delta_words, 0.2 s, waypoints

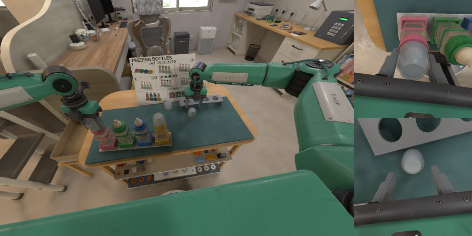R 97 484 509, 0 100 1, 100 0 10, 67. L -347 404 296, 0 100 -8, 100 0 -6, 51. Base. Camera 1284, 0 76 65, 100 0 0

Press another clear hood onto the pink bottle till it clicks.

R left 1 down 1 away 1 tipaway 0 L right 1 down 7 tipaway 0 close 11 B500500500
